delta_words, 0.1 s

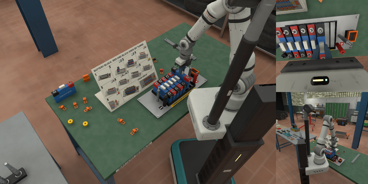R 271 966 993, 0 100 0, 76 0 66, 16. Base. Camera 1117, -1 76 65, 100 1 0

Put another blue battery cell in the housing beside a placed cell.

R near 1 tipaway 0 close 8 B500500500
